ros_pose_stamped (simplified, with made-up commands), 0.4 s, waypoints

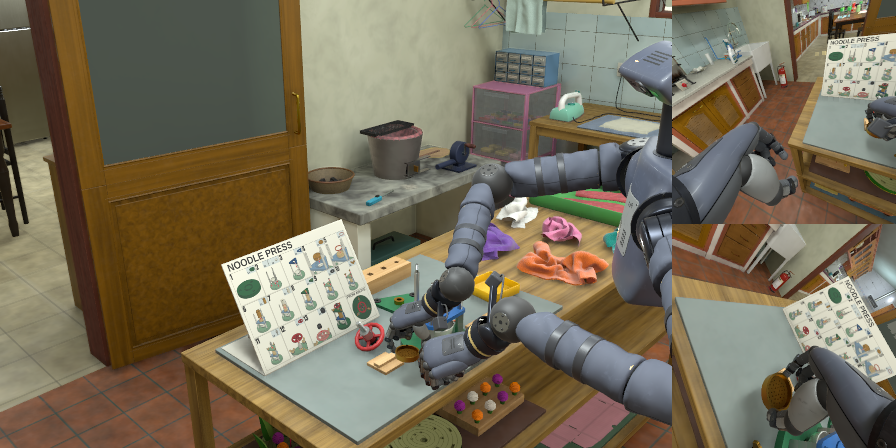R 552 22 103, 2 -21 -98, 100 -2 3, 32, tips 15 14 124, 15 78 125, 7 44 66, -10 40 59, -21 40 53. L 441 301 234, 7 -42 -91, -99 -17 0, 15, tips 15 -26 124, 15 -68 125, 7 -43 74, -10 -40 66, -22 -39 59. Base. Camera 317 1412 978, 25 -89 -37, -97 -26 -3
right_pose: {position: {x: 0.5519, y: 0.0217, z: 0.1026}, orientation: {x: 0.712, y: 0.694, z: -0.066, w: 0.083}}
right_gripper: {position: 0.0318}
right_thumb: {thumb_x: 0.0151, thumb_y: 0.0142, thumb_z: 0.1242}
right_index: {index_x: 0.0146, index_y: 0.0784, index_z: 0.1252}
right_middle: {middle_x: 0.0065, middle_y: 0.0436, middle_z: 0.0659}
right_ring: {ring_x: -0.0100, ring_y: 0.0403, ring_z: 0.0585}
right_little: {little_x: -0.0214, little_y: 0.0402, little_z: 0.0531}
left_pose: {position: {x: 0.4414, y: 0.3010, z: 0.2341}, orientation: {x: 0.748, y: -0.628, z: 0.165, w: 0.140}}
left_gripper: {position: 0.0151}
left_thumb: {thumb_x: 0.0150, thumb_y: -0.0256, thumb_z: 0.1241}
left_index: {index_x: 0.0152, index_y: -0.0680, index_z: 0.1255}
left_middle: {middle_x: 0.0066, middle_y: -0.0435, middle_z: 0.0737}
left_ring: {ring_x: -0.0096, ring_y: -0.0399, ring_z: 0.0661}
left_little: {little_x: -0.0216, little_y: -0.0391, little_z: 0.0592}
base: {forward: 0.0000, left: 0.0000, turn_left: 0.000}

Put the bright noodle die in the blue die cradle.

right_pose: {position: {x: 0.5656, y: -0.0124, z: 0.2031}, orientation: {x: 0.712, y: 0.694, z: -0.067, w: 0.083}}
right_gripper: {position: 0.0170}
right_thumb: {thumb_x: 0.0167, thumb_y: 0.0361, thumb_z: 0.1202}
right_index: {index_x: 0.0168, index_y: 0.0575, index_z: 0.1212}
right_middle: {middle_x: 0.0065, middle_y: 0.0446, middle_z: 0.0629}
right_ring: {ring_x: -0.0096, ring_y: 0.0411, ring_z: 0.0571}
right_little: {little_x: -0.0211, little_y: 0.0407, little_z: 0.0523}
left_pose: {position: {x: 0.4410, y: 0.3006, z: 0.2344}, orientation: {x: 0.748, y: -0.628, z: 0.165, w: 0.140}}
left_gripper: {position: 0.0153}
left_thumb: {thumb_x: 0.0153, thumb_y: -0.0260, thumb_z: 0.1239}
left_index: {index_x: 0.0153, index_y: -0.0675, index_z: 0.1253}
left_middle: {middle_x: 0.0066, middle_y: -0.0435, middle_z: 0.0739}
left_ring: {ring_x: -0.0097, ring_y: -0.0399, ring_z: 0.0661}
left_little: {little_x: -0.0214, little_y: -0.0391, little_z: 0.0593}
base: {forward: -0.0001, left: 0.0000, turn_left: 0.000}
